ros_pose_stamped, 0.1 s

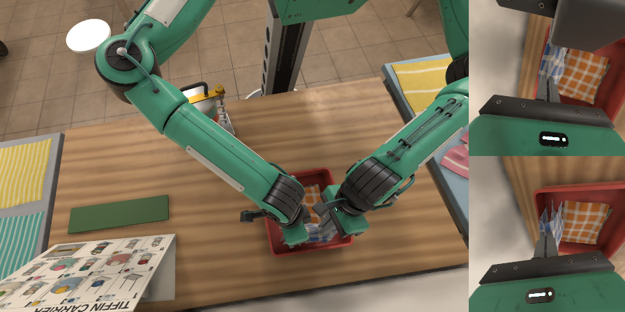R 722 -205 156, 32 24 -92, -94 -5 -34, 3. L 724 -126 153, 34 -25 -91, -94 -5 -34, 2. Base. Camera 717 -327 763, -36 -1 -93, 15 99 -6
right_pose: {position: {x: 0.7223, y: -0.2049, z: 0.1560}, orientation: {x: -0.725, y: 0.658, z: -0.038, w: 0.198}}
right_gripper: {position: 0.0027}
left_pose: {position: {x: 0.7240, y: -0.1258, z: 0.1530}, orientation: {x: -0.694, y: 0.687, z: -0.214, w: 0.034}}
left_gripper: {position: 0.0023}
base: {forward: 0.0000, left: 0.0000, turn_left: 0.000}

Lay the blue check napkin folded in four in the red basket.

right_pose: {position: {x: 0.7093, y: -0.2055, z: 0.1449}, orientation: {x: -0.725, y: 0.658, z: -0.038, w: 0.197}}
right_gripper: {position: 0.0042}
left_pose: {position: {x: 0.7111, y: -0.1255, z: 0.1419}, orientation: {x: -0.694, y: 0.687, z: -0.213, w: 0.035}}
left_gripper: {position: 0.0000}
